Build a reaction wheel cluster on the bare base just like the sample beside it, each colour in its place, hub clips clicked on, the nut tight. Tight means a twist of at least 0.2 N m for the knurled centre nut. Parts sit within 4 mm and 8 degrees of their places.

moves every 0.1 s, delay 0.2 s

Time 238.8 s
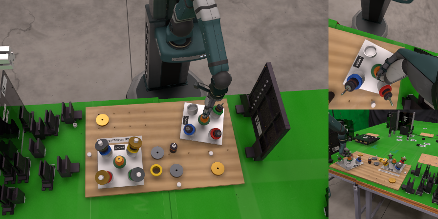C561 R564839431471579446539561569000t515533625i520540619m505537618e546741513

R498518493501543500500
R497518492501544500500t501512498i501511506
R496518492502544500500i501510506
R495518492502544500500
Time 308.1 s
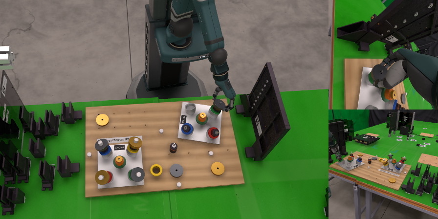C561 R582839446477596484573506432049t515515624i522579625m504579625e539736537

Rt500499500i500501500m500501500
Rt500497500i501503500m500503500
R500500500t500495500i501505500m500505500
Rt500490500i500509500m500509500
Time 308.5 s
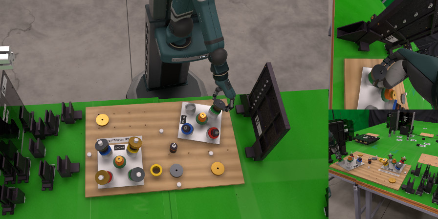C561 R582839446477596483573506432051t516514625i521579626m504580626e539736537

Rt500493500i499507500m500506500
Ri499504500
R500498501
R504488503501499500500
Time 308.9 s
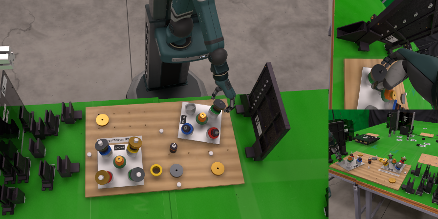C561 R582839446477596483573506432067t515506625i522588626m504588626e539736537

R507478503
R505478492500504497500
R500483477500511494500
R495491467501515492500
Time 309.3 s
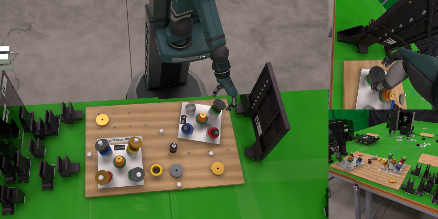C561 R583834447477596484574506433068t515505625i521589626m504588626e538735540

R492496462501517492500
R491499460501517491500
R489500458501517491500
R488499456501517491500
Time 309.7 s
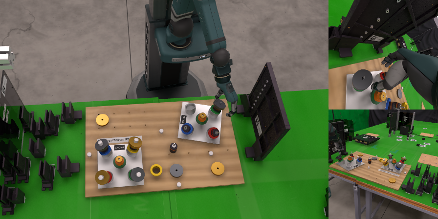C561 R582829434485598489559500419068t515505625i521589626m504588626e540736534

R488499455502517491500
R488501454503517492500
R488504453503516492500
R488516454503516492500
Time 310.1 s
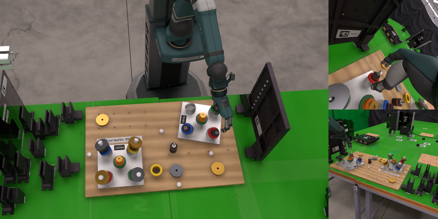C561 R579829419495600493539496408068t515505625i521589626m504588626e543738521

R489528459503514493500
R492537472502509495500
R495539486500505498500
R497532495
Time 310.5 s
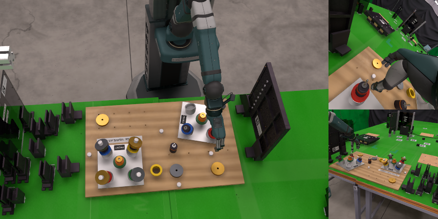C561 R573835397507600499513498401068t515505625i521589626m504588626e545745504

R498522499
R499511500500500500500
hold
hold
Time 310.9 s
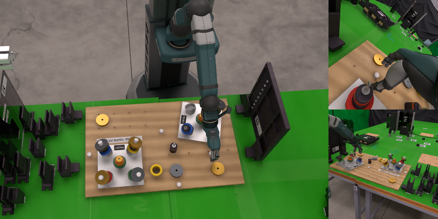C561 R572849394509600499509499400068t515505625i521589626m504588626e546749495

hold
hold
R500507500t500512500i500489500m500488500
R500515500
R500516500t500512500i500489500m500488500
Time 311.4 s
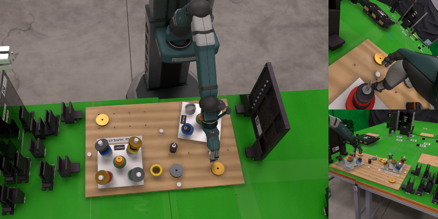C561 R572850394509600499508499400068t515505625i521588626m504588626e547750495

R500512500t500510500i500488500m500488500
R500506500t500509500i500494500m500494500
Rt500508500i500494500m500494500
Rt500504500i500496500
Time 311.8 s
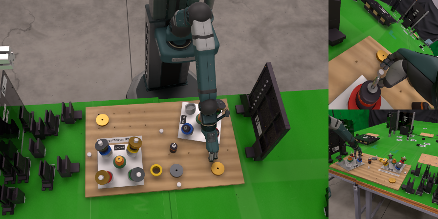C561 R572856394509600499509499400038t516520625i521573626m504572626e547751492

Rt500501499m500498499
Rt499504500i500495500m500494500
Rt499505500i500494500m500494500
Rt500504500i500494500m500495500
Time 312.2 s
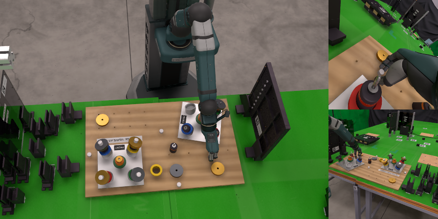C561 R572856394509600499509499400028t516525624i521568626m504568625e547752492

Rt500505500i500493500m500494500
Rt500505500i500493500m500494500
Ri500493500
Rt500500499i500499500m500494500
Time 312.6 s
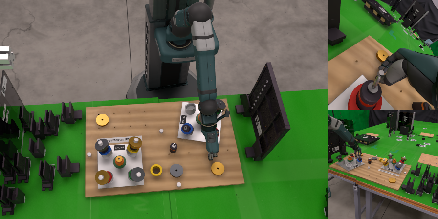C561 R572856394509600499509499400017t515530624i521562626m504562626e547752492

Rt500503499i500496498m500498499
Rt501508497i500494497m500498498
Rt501510498i500493498
R500499500t500508498i499496499
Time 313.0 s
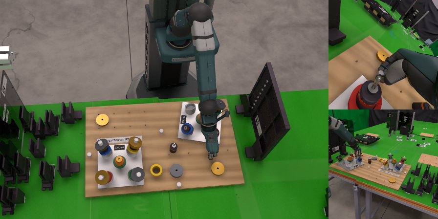C561 R572856394509600499509499400012t515531624i521558626m504557626e547752492

R500495500
R500488500i499495498
R500480500
R500476500
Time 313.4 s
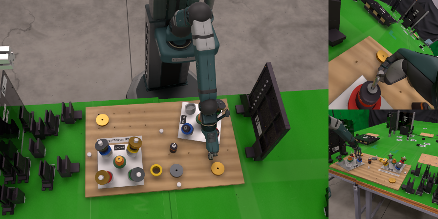C561 R572855394509600499509499400011t515532624i521558626m504558625e547751492

R500484500
R500494500
hold
hold
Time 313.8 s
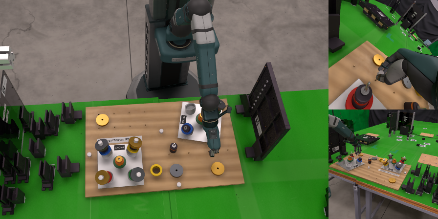C561 R572847394509600499509499400011t515532624i521557625m504558625e546749496

R500488500
R500474502
R502463511499496502500
R505460521497492504500
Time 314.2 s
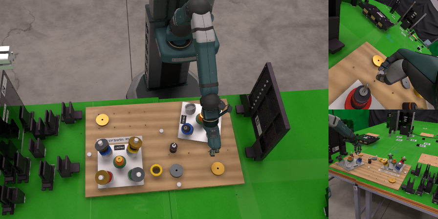C561 R572843394509600499509499400011t515532624i521557625m504558625e546748497

R508470532496488506500
R510483539496485507500t502508498i500495498m500497499
R512491541497484508500t502509498i500494498
R512494540497484509500
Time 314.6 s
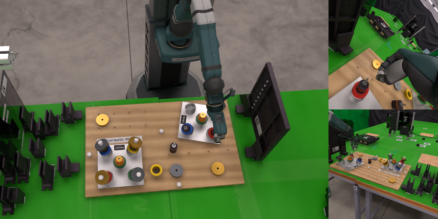C561 R575829404502600495522495403011t515532624i521557625m504558625e545742510

R511496540498483509500
R511497539499484509500
R511497538499484509500
R512496537499483509500
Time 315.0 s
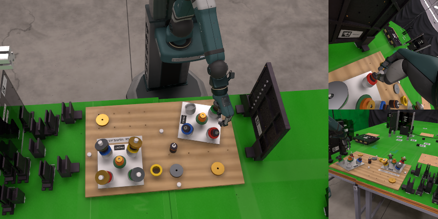C561 R579827421491599490546495411010t515533624i522557625m504558625e543737524

R511496536500483509500
R511497534501484509500
R511497534501484509500
R510498532501484508500
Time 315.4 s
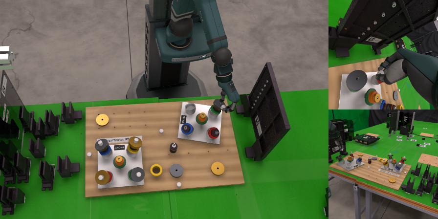C561 R583825436481597485567502426010t515533624i522557625m504558625e540736535

R506506525501487507500
R501515517502491506500
R498517507501496503500t500507498
R497515500t500506498i499495499
